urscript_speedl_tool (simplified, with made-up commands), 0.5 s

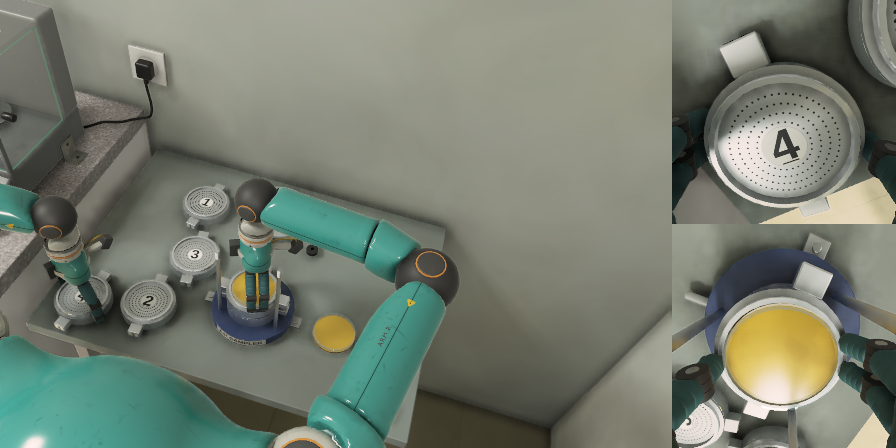R -46 908 643, 0 100 0, 17 0 -99, 82, tips 0 -52 146, 12 47 147, -12 48 147. L -377 982 637, 0 100 0, 68 0 -73, 99, tips 0 59 145, 12 -57 147, -12 -57 147. Base. Camera 999, 9 74 67, 99 -12 0

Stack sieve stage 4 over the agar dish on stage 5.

right: speedl(in_tool([0.000, 0.000, 0.000, 0.00, 0.00, 0.00]), a=5)
right: rq_move(60)
right: set_thumb([0.000, -0.008, 0.000])
right: set_index([0.000, 0.016, 0.000])
right: set_middle([0.000, 0.015, 0.000])
left: speedl(in_tool([0.000, 0.000, 0.000, 0.00, 0.00, 0.00]), a=5)
left: rq_move(90)
left: set_thumb([0.000, -0.073, -0.005])
left: set_index([0.000, 0.053, -0.002])
left: set_middle([0.000, 0.053, -0.002])
set_base([0.000, 0.000, 0.000])
